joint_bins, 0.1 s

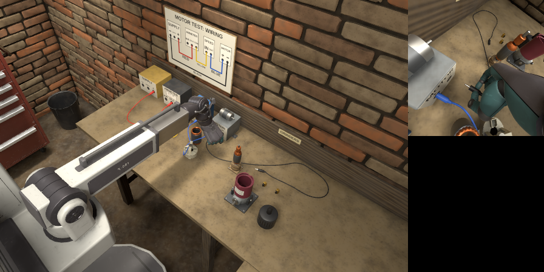R joints -3 83 149 -20 -75 99, 725 -4 908, 16 31 -94, 6 -95 -31, 0, tips 19 37 104, 19 58 105, 7 33 74, -8 29 67, -17 31 59. Torso joints 704. Base. Camera -5 -612 1957, 50 46 -74, 68 -73 1

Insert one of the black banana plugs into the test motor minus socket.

128 127 136 128 129 128 0 128 128 128 128 128 128 128 128 128 128 128 128 128 128 128 128 128 128 128
